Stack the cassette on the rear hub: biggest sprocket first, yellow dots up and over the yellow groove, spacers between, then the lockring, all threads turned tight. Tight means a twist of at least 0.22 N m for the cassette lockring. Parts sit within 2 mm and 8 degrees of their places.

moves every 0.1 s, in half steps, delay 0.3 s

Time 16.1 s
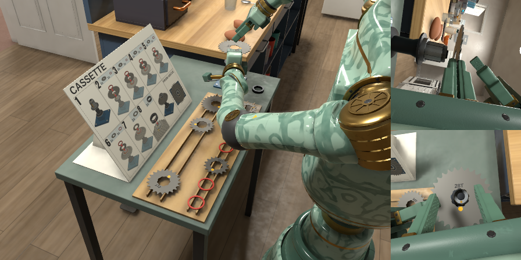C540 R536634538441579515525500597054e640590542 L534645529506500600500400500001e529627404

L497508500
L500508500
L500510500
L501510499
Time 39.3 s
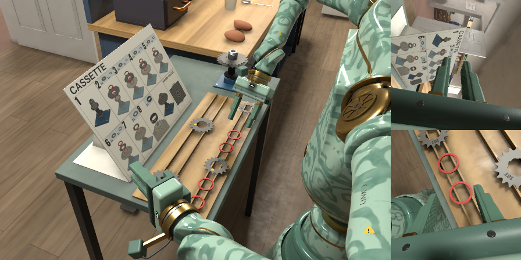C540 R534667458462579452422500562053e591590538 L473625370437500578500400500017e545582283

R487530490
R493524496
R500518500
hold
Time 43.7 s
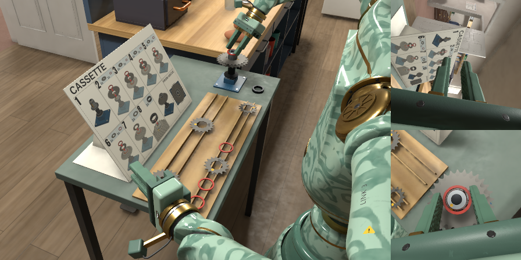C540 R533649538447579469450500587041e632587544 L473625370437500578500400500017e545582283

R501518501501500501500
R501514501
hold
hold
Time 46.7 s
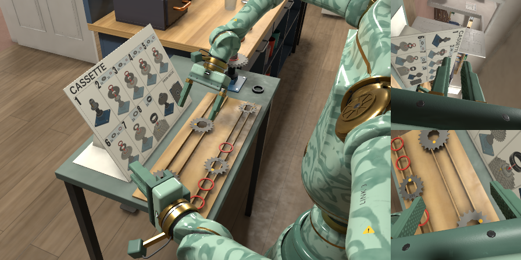C540 R498656444465576445416500554098e566587521 L473625370437500578500400500017e545582283

R456534397497486503500e452550404
R463536415497488503500e466548415
R473528439500492503500e479538434
R484518465e489524458
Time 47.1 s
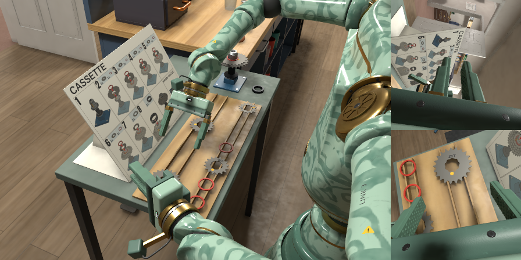C540 R489661421471575441410500544098e552597500 L473625370437500578500400500017e545582283

R493508487e496510482
R497502500499500501500e499502496
hold
hold
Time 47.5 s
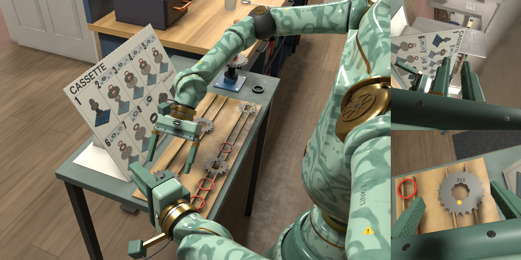C540 R484667409474575439408500539098e549603490 L473625370437500578500400500017e545582283

hold
R494514492
R489530483501500501500
R489534480
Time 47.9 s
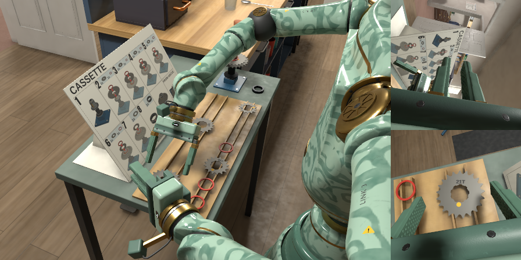C540 R484667409474574438408500539098e549603490 L473625370437500578500400500017e545582283

R491528486
R496520493
R500516497500500500500
R500510500
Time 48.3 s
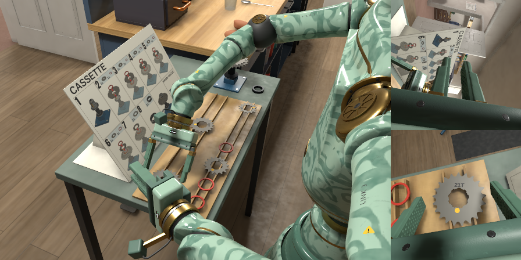C540 R481673406474574439408500539098e549608483 L473626370437500578500400500017e545582283

hold
hold
R501498501500500500484
hold
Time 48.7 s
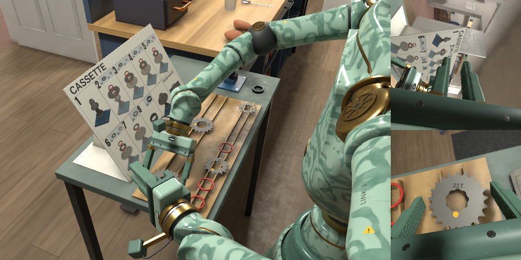C540 R481676406474574439408500539098e549610482 L473625370437500578500400500017e545582283

hold
hold
hold
hold
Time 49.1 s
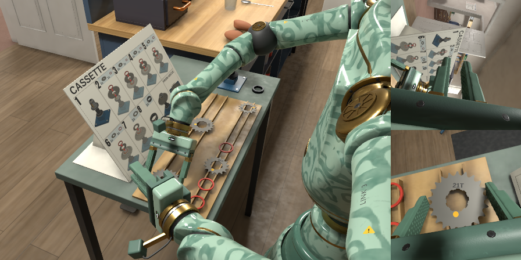C540 R481676406474574439408500539085e549610482 L473625370437500578500400500017e545582283

R501474504
R506450514500504500500
R519448549500514500500
R534458585500524500500
R543466607499530499500
R547470614499532499500
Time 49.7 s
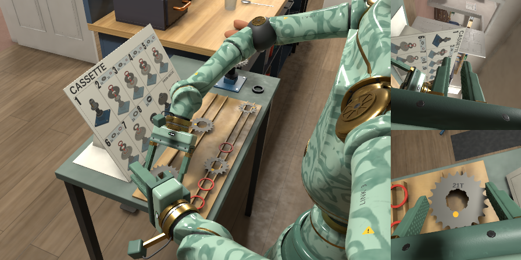C540 R482669408472575440409499542085e549602490 L473625370437500578500400500017e545582283

R549474616500532497500e556448595
R550474614500532497500e568474593
R549474616499532499500e581488594
R547474617499534499500e589494586
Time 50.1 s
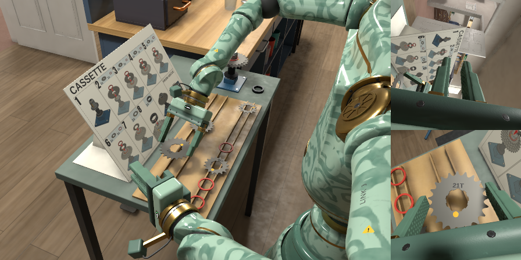C540 R490662432458574448421499561085e558588512 L473625370437500578500400500017e545582283

R546474619501534499500e594492576
R546472619501534499500e598488566
R547476617501534499500e599490556
R546474619500534500500e605488548
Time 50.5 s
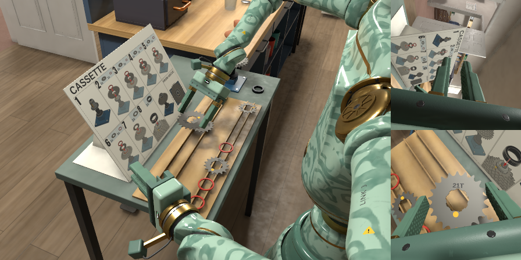C540 R501656457447574459439500579085e577585530 L473625370437500578500400500017e545582283

R547476620500534500500e608490539
R546474621501534499500
R546474621501534499500
R547476620501534499500
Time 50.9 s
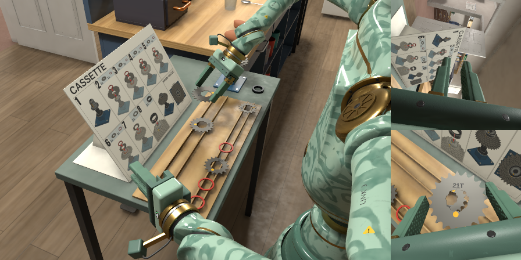C540 R511651483438574474461500592085e600583541 L473625370437500578500400500017e545582283

R546480613501532499500
R541484606501530499500e579504500
R537492599501526499500e568504497
R536498592501524499500e559508494
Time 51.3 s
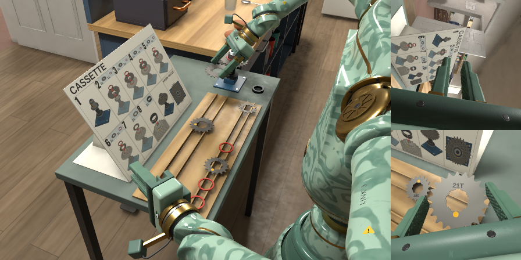C540 R521645508434574490485500599085e622584544 L473625370437500578500400500017e545582283

R534500585501524499500
R531502576501522501500
R524508552501516501500
R513512530501510499500
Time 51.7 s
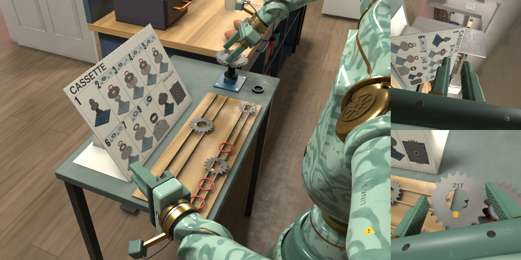C540 R529643529434575502504500600085e636585543 L473625370437500578500400500017e545582283

R504508513
hold
hold
R501498499
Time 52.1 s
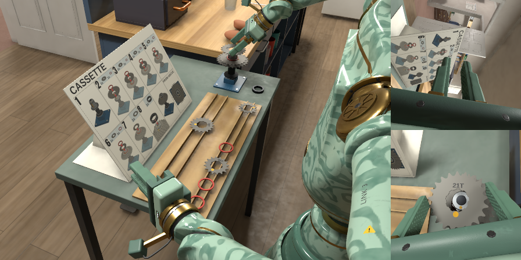C540 R533645539434575510514499599085e639587542 L473625370437500578500400500017e545582283

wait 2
R500502503
R500506503499500501500
R501510501
R501510501
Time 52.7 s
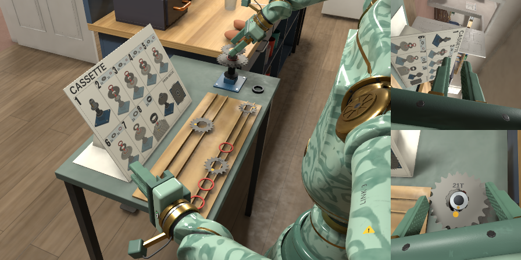C540 R533646539434575510514500599085e639587542 L473625370437500578500400500017e545582283

R500510500
R500510500
R501512499
R501514499
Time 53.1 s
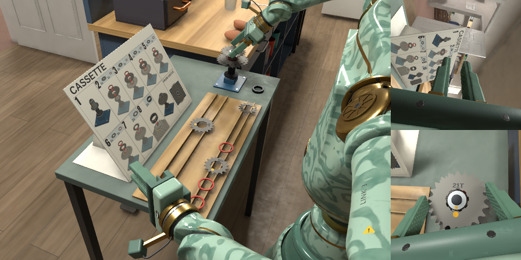C540 R533648540434574509514500599085e639587542 L473625370437500578500400500017e545582283

R503518500
R503518500
R500510500
R500504500
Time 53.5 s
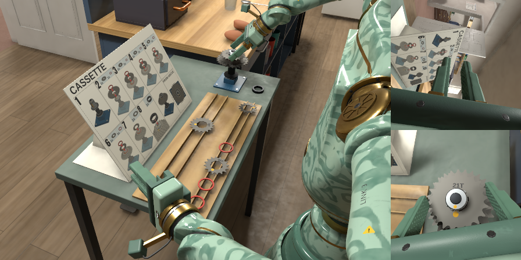C540 R533652540434574509514500599085e638587543 L473625370437500578500400500017e545582283

hold
hold
R500498500500500500513
hold
hold
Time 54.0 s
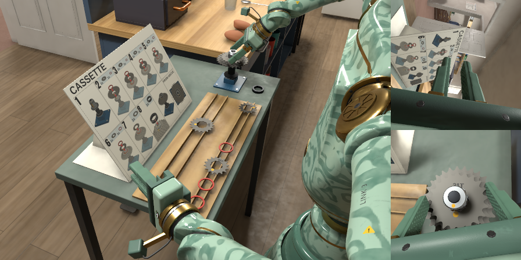C540 R533653540434574510514500599085e638588543 L473625370437500578500400500017e545582283

hold
R503496500
R513474499
R520454491500498500460
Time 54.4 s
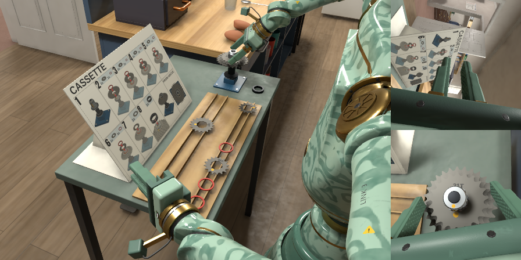C540 R533653540434574510514500599098e638588543 L473625370437500578500400500017e545582283

R517452463500490500460
R510462431500480500469
R495480400500468497500
R484498377500460497500
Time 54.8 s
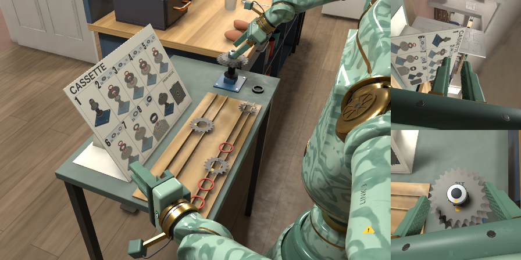C540 R537644534433574506509500600054e643588541 L473625370437500578500400500017e545582283

R481512366499458499500
R484520366499458499500e421486512
R485528367499458499500e410488509
R485536370499458499500e398496503
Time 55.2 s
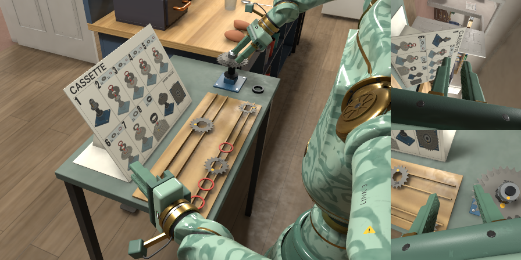C540 R534644511435575490484499599053e636587543 L473625370437500578500400500017e545582283

R487540369500458497500e390504498
R487540371500458497500e385514488
R488540373499460499500e383518476
R488540376500462500500e382522465
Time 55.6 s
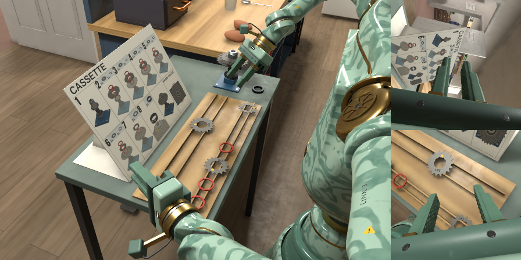C540 R530653479444577469451499587053e614585544 L473625370437500578500400500017e545582283

R490542385500462500500e391524457
R491542398500466500500
R494536421500474500500
R496526445500482500500
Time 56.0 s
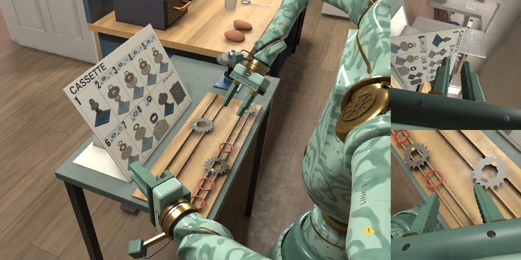C540 R528660456454577457431499572053e589590537 L473625370437500578500400500017e545582283

R498514473
hold
R500500500
hold
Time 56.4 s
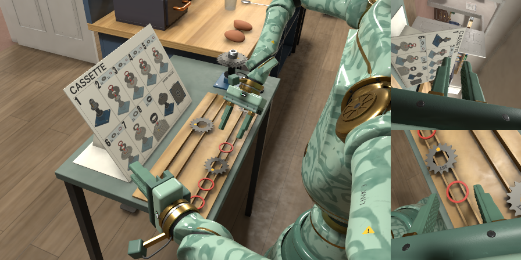C540 R526666444461578451421500562053e578594530 L473625370437500578500400500017e545582283

hold
hold
R494516492
R489532486
R487534484500498500500
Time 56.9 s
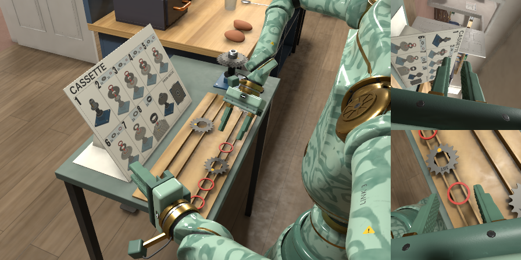C540 R526667444460578451422499562053e578594530 L473625370437500578500400500017e545582283

R489528489e482514485
R496524493
R499516499
R500508500
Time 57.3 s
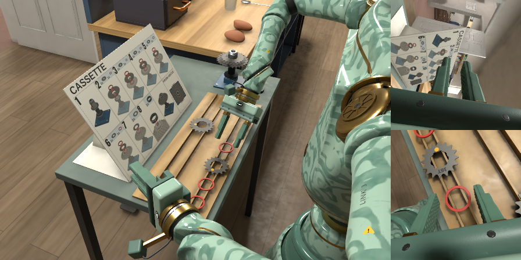C540 R523674441461578450421500561053e574599527 L473626370437500578500400500017e545582283

hold
hold
R503500500501500499487
hold
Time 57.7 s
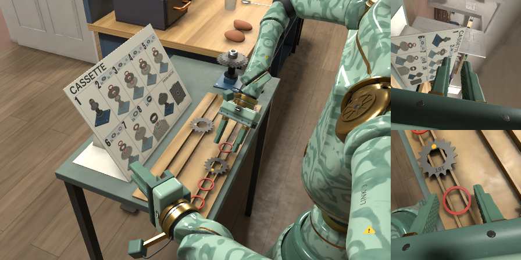C540 R523676440461578450421500561053e574601526 L473625370437500578500400500017e545582283

R500500500500500500500
hold
hold
hold
R501474504
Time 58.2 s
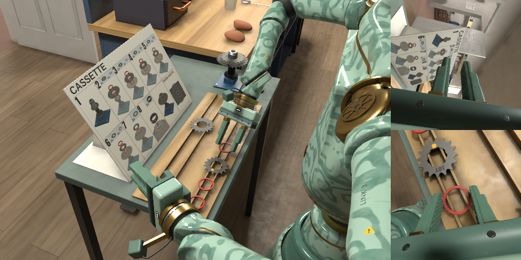C540 R523676440461578451421500561041e573601526 L473625370437500578500400500017e545582283

R501450513500502500500
R504444547500506500500
R509452585500510500500e561442546
R510458609500512500500e578438549
R510462617500514500500e591446548
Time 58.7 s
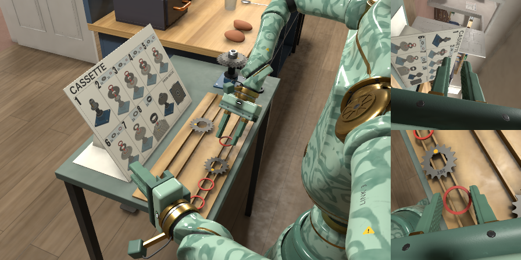C540 R524666448460578452423500564042e577594530 L473625370437500578500400500017e545582283

R512464619500514500500e608476545
R510462620500514500500e609488535
R512462622500514500500e608496525
R512464622500514500500
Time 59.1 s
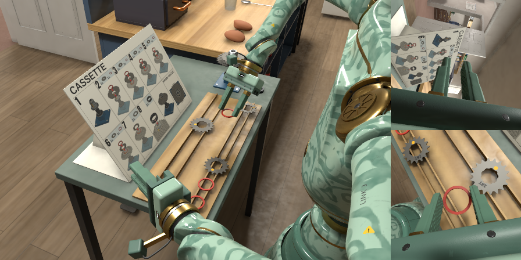C540 R526659470456578456429499570042e597584540 L473626370437500578500400500017e545582283

R512464622500514500500
R512464622501514499500
R512466622501514499500
R512470619500512500500
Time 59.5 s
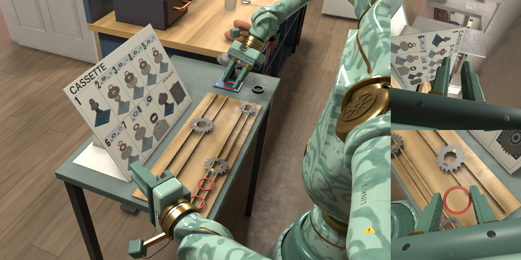C540 R529650499451578461438500578041e619584544 L473625370437500578500400500017e545582283

R510476609500512500500
R510486598501512499500
R509494588501510499500
R507502578503508500500
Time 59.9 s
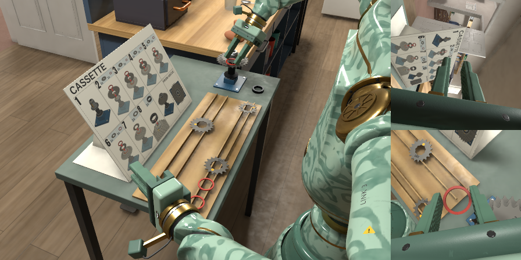C540 R532644521448577464444500583041e631585544 L473625370437500578500400500017e545582283

R507508555501506501500
R506512531500504500500
R501508513
R500502503
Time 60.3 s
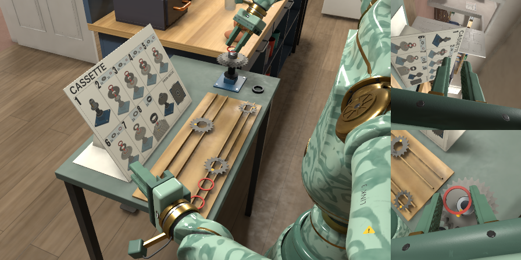C540 R533644537446578468449500586041e633586544 L473625370437500578500400500017e545582283

hold
hold
hold
R500504497
R501506496
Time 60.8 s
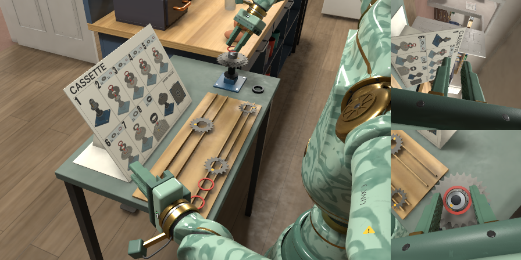C540 R533645539446578468450500586041e633586544 L473625370437500578500400500017e545582283

R501508496
R501510499
R500512500
R500510500
R501510499
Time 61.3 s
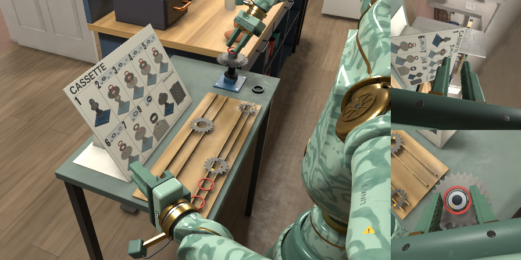C540 R534647538446578468450500586041e633586544 L473625370437500578500400500017e545582283

R501512499
R501516501
R501518501
R500512500
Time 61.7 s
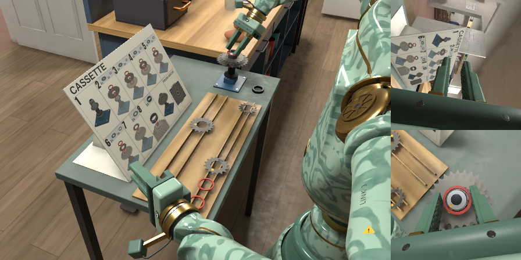C540 R533649538446578468450500586041e632587544 L473625370437500578500400500017e545582283

hold
hold
R501498499
R501498499500500500511
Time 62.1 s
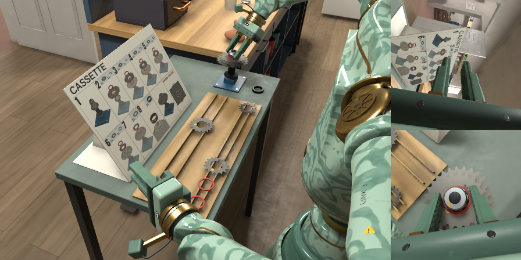C540 R533652538446578468450500586041e632587544 L473625370437500578500400500017e545582283

hold
hold
hold
R501496501
R509474506
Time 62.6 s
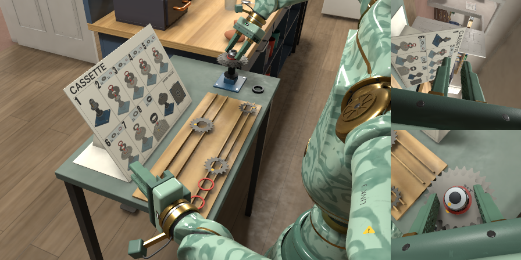C540 R534652538446578468450500586052e632587544 L473625370437500578500400500017e545582283

R514452503501498499534
R503456469506488491500e494480503
R483472429511478483500
R463490401515472479500
R457506387518468476500
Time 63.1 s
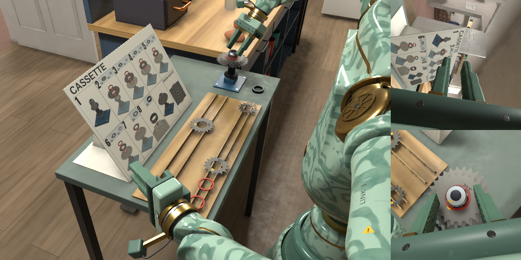C540 R536646538447579468449500586079e634585543 L473625370437500578500400500017e545582283

R456520383521466476500e370462489
R456530386521466479500e361462475
R456540391521468482500
R459550394523468483500
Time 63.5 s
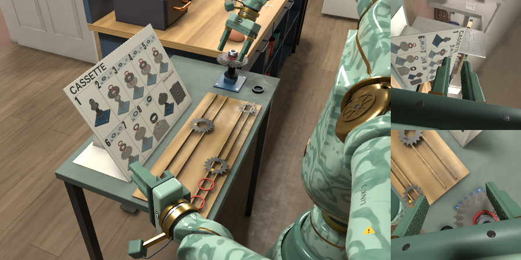C540 R528645516468590470431499572086e611578543 L473625370437500578500400500017e545582283

R457554396524468484500
R457552398524470487500
R459550405523472489500
R463548415520474491500
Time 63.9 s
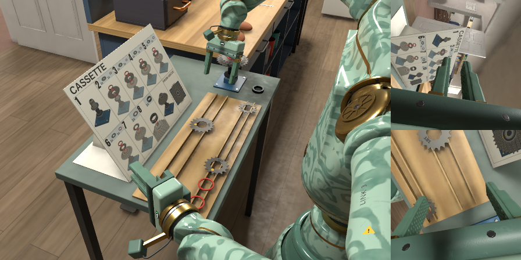C540 R518655492488597481415500553086e581574532 L473625370437500578500400500017e545582283

R471538435517480494500
R479526456511486497500
R489512477506494500500
R497504494
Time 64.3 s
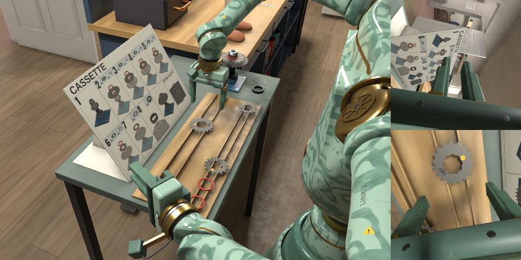C540 R509666472499600496406501535086e559578512 L473625370437500578500400500017e545582283

hold
hold
R500516500
R501532499
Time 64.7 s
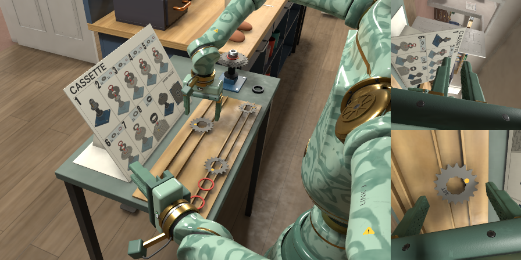C540 R507668468500600500405500531086e556579509 L473625370437500578500400500017e545582283

R503534500
R501526501
R500520500
R500516500
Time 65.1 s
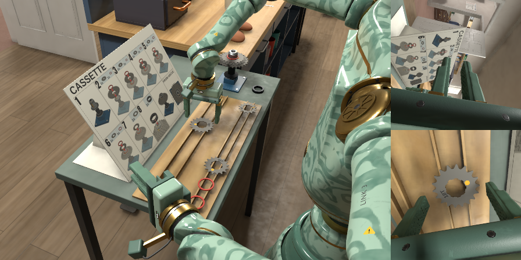C540 R507674468500600500405500531086e556583508 L473625370437500578500400500017e545582282

R501510501
hold
hold
R500498500500500500484
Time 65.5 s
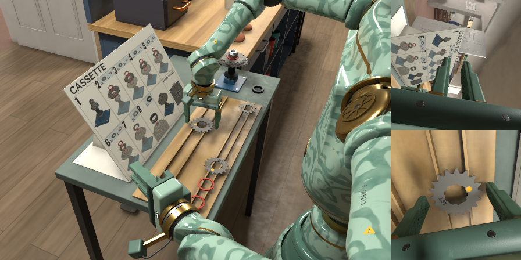C540 R507677468500600500405500531086e555585508 L473625370437500578500400500017e545582282

hold
hold
hold
hold
